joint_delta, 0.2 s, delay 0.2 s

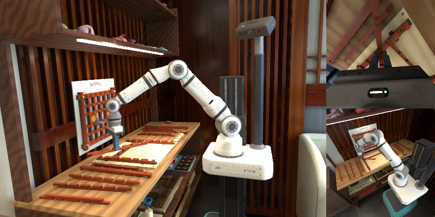R joints 64 36 86 0 58 -26, 327 -537 75, 0 0 -100, -61 -79 0, 13. Torso joints 401. Base. Camera 1335 142 455, -92 -37 -15, -37 93 -5

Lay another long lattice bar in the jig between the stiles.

R556467559500475267487 B500500500
